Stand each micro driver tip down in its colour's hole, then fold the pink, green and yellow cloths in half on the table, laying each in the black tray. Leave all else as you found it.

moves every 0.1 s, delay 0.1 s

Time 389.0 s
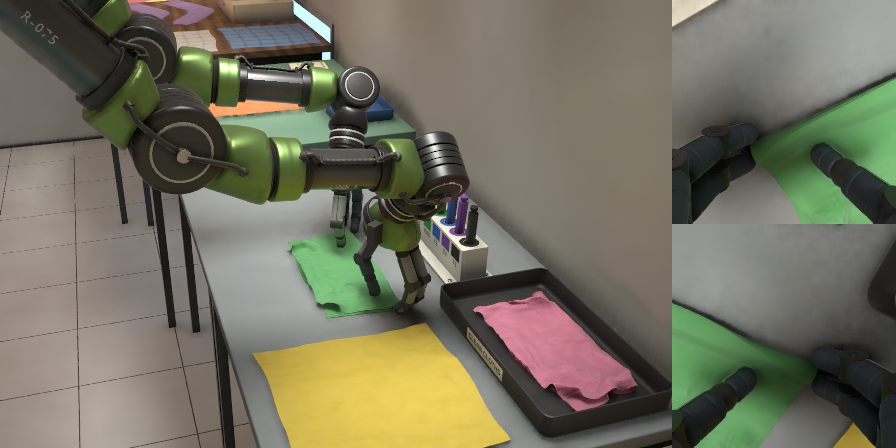C527 R521657491500600500573500432038t500472645i512528646m488527646e456579448 L504658541500600500477500403037t500527645i512473647m488472647e426580543

R498503503 L500502496t500502501
R498502504 L501502496t500503501
R498502504t500497501 L501502495t500504501
R498503504t500496501 Lt500505501i500501500
Rt500495501 L500502496
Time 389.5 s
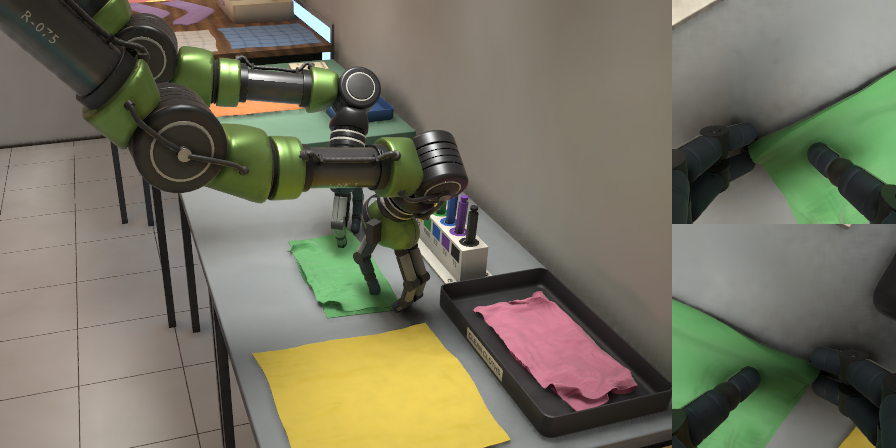C527 R520657492500600500573500432036t500474645i512528646m488527646e456579449 L505658540500600500477500403036t500526645i512472647m488472647e427580542

Rt500495502 Lt500506501
Rt500494502
Lt500507501
Rt500493502 Lt500507501
Lt500508501
hold
Rt500492501
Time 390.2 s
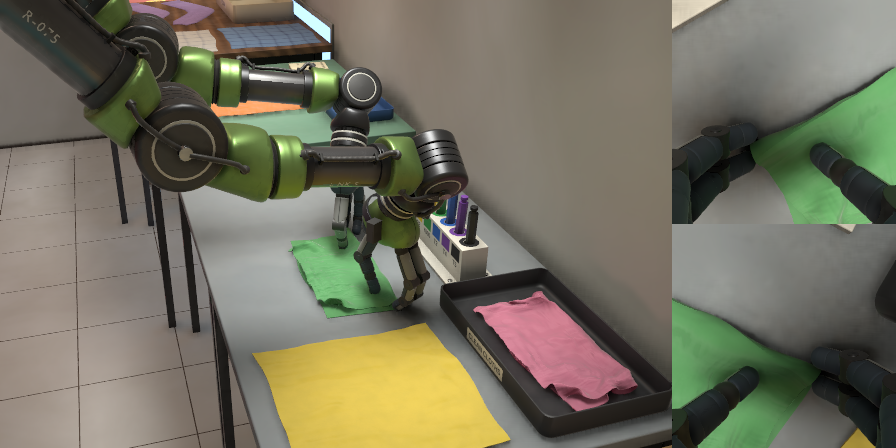C527 R520657492500600500573500432037t500473646i512528646m488527646e456579449 L505658539500600500477500403039t500528645i512473647m488472647e427580542

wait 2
R497503500
hold
Rt500495501 Li500501500m500501500
Rt500503500i500496500m500496500 Lt500497501i500505500m500505500
Rt500505500 Lt500496501
Rm500496500 Lt500496500i500505500m500505500
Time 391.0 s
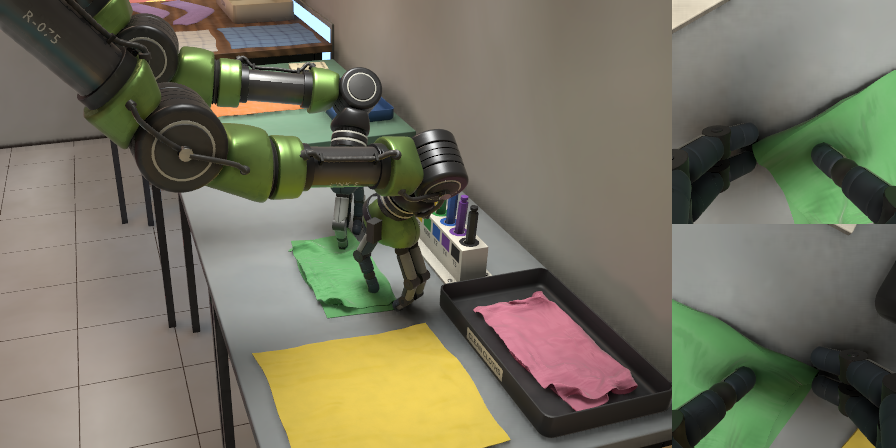C527 R520657493500600500573500432037t500472645i512526646m488526646e456579449 L505658539500600500477500403035t500527645i512475647m488475647e427580542

R498502499t500505500i500496500m500496500 Lt500495500i500505500m500505500
Rt500505500i500496500m500496500 Lt500494500i500505500m500505500
R499503499t500505500m500496500 Lt500499500i500505500m500505500
Rt500505500i500496500m500496500 Li500505500m500505500
Rt500500501i500496500m500496500 Li500505500m500505500
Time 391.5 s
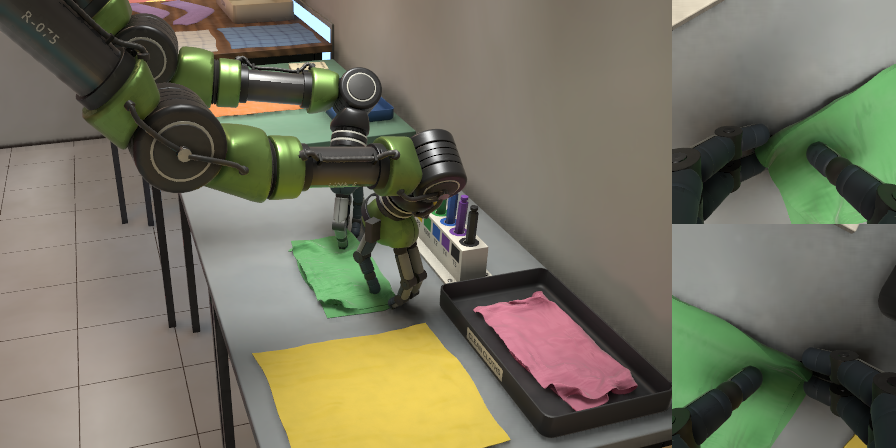C527 R520657493500600500573500432027t500476645i512521646m488520646e456579449 L505657538500600500477500403026t500525646i512482647m488482647e427580542

Rt500499500m500496500 Li500505500m500505500
R499502498i500496500m500496500 Li500505500m500505500
Ri500496500m500496500 Li500506500m500505500
R499502499m500496500 Li500506500m500505500
Ri500496500m500496500 Li500506500m500505500
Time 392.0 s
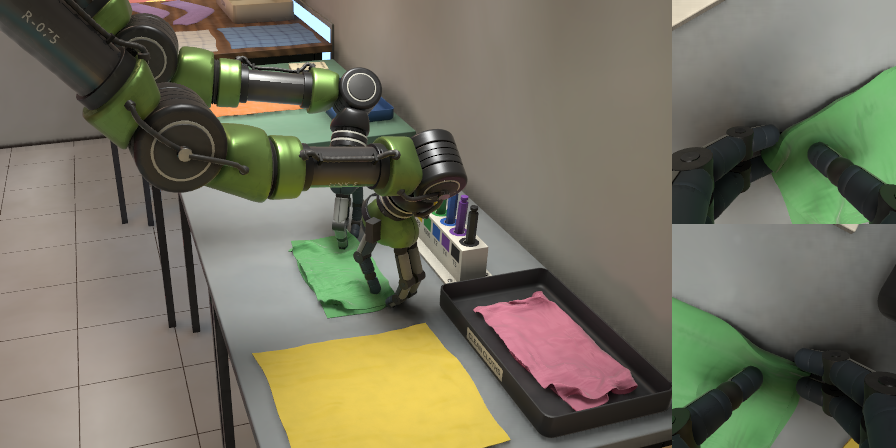C527 R520657493500600500573500432022t500476645i512515646m488515646e456579449 L505657539500600500477500403020t500526646i512490647m488489647e427580542

Ri500496500m500495500 Li500506500m500506500
R499503499m500495500 Li500506500m500506500
Ri500496500m500495500 Lt500499500i500506500m500506500
Ri500496500m500495500 Li500503499m500503499
R499502499i500496501m500495500 Lt500493498i500506497m500504498
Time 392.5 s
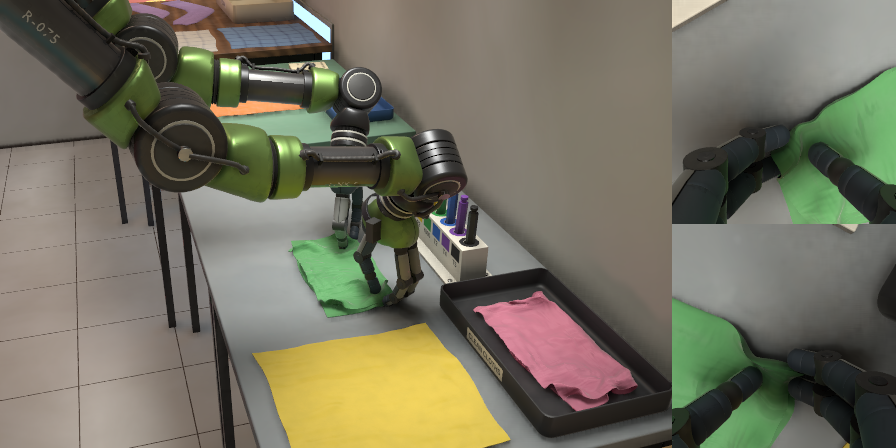C527 R520657493500600500573500432017t500476645i512510646m488509647e456579449 L505657539501600500477500403013t500526646i512496648m488497647e427580542

Ri500496501m500494500 Lt500488496i500509495m500507496
Rt500499500i500495500m500494499 Lt500485495i500510495m500508495
Ri500494499 Lt500489497i500507497m500507497
Ri500499499m500499499 L499501500
R498502500t500505499i500497498m500496498 L499502500
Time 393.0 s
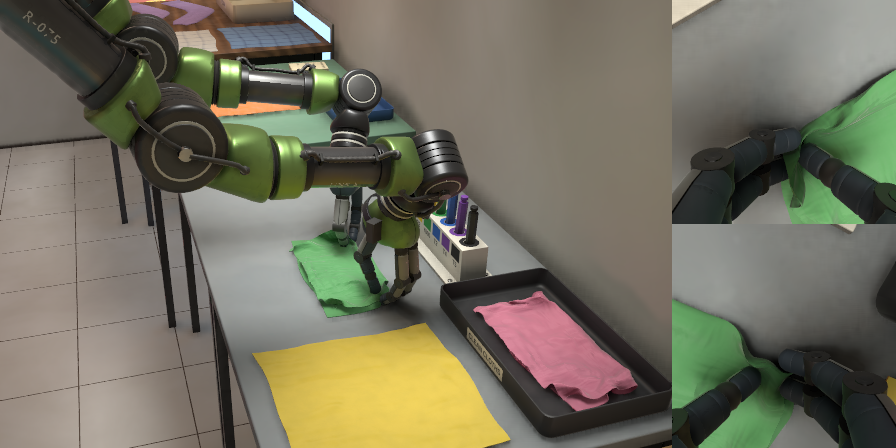C527 R520657492500600500573500432011t500475645i512503647m488502646e456579449 L505658539500600500477500403000t500518643i512503644m488502644e426580542

Rt500510498i500494497m500493497 Lt500492498i500505498m500505498
Rt500513496i500492496m500491496
Ri500493497
R499502500t500507498i500495498m500494498 Li500506497
hold
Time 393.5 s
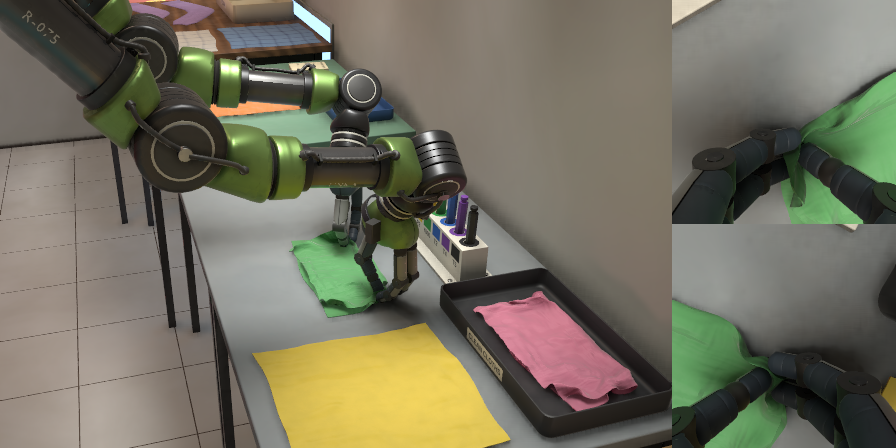C527 R520658493500600500573500432000t500483643i512497644m488497644e456579449 L505658539500600500477500403000t500518643i512503645m488502644e427580542

R499503500
Rt500507498
R499502500i500496498m500494497
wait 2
L499501501
R498498499 L498498501
R497494499 L498494500
R497488499 L497487500t500492497m500506497
R496482499501501498500t500507498 L497481499501500498500
R496479499501501496500 L496479499501500496500t500492497
